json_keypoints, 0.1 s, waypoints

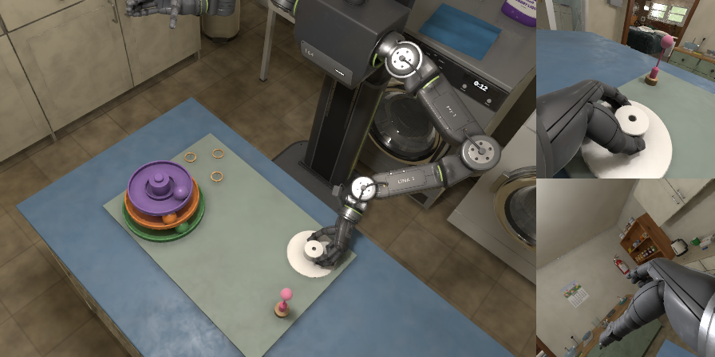R 579 -188 470, 92 40 0, 39 -90 21, 81, tips 13 -10 103, 18 89 104, 3 90 105, -11 90 102, -24 88 86. L 543 337 30, 66 -43 -61, -55 -84 0, 48, tips 13 -7 105, 20 -66 106, 5 -69 106, -9 -34 55, -18 -32 50. Base. Camera 1065 539 1076, -47 -34 -81, -68 73 8
{"right": {"points": [468.7, -236.4, 470.0, 559.0, -143.3, 459.9, 598.3, -233.5, 480.9], "thumb": [12.5, -10.4, 103.3], "index": [17.7, 89.0, 104.3], "middle": [3.3, 89.6, 105.3], "ring": [-10.5, 89.9, 102.2], "little": [-23.7, 87.9, 85.8]}, "left": {"points": [463.1, 388.9, 103.7, 524.1, 308.5, 30.5, 561.0, 365.0, 30.4], "thumb": [12.8, -7.5, 104.5], "index": [20.1, -66.2, 105.8], "middle": [5.2, -69.0, 105.6], "ring": [-8.6, -34.0, 55.4], "little": [-18.3, -32.4, 49.7]}, "base": [0.0, 0.0, 0.000]}

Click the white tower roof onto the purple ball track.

{"right": {"points": [468.5, -236.9, 469.9, 558.9, -143.8, 460.0, 598.2, -234.0, 481.0]}, "left": {"points": [463.1, 389.2, 104.9, 529.0, 316.5, 31.6, 556.0, 357.7, 31.6], "thumb": [13.8, -31.5, 100.5], "index": [19.1, -57.2, 103.8], "middle": [5.2, -58.0, 102.6], "ring": [-8.6, -34.0, 53.4], "little": [-17.3, -33.4, 48.7]}, "base": [0.7, -0.2, 0.000]}
